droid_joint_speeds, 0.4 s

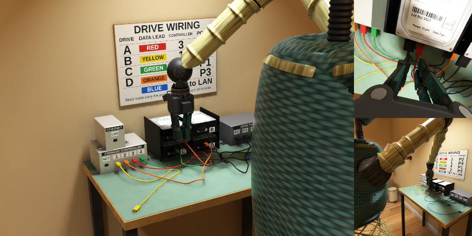R joints 131 14 35 106 -50 -47 61, 705 -40 111, 0 0 -100, -10 -99 0, 18. Torso joints 596. Base. Camera -493 692 619, 82 -49 -30, -52 -85 -3

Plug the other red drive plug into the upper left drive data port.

[0.00, 0.00, 0.00, 0.00, 0.00, 0.01, 0.00, 0.92, 0.000, 0.000, 0.000, 0.000]
